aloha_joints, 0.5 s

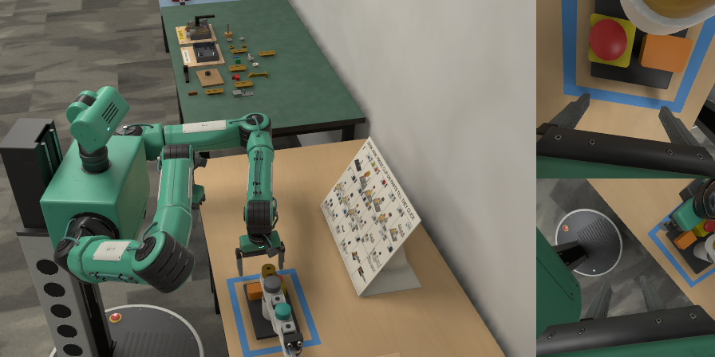R joints 127 36 -86 133 -51 87 25, 307 -98 244, 0 1 -100, 96 -30 0, 46. L joints 94 12 -95 100 92 -85 13, 505 -53 33, 0 0 -100, -96 -26 0, 110. Torso joints 493. Base. Camera 608 -1342 1325, -5 80 -60, 100 5 -1
[1.635, 0.211, -1.666, 1.746, 1.610, -1.479, 0.227, 1.00, 2.220, 0.623, -1.506, 2.328, -0.888, 1.521, 0.437, 0.41, 0.493, 0.000, 0.000, 0.000]

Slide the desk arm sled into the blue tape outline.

[1.761, 0.278, -1.561, 1.790, 1.757, -1.593, 0.211, 1.00, 2.220, 0.622, -1.506, 2.327, -0.888, 1.522, 0.437, 0.41, 0.492, 0.000, 0.000, 0.000]
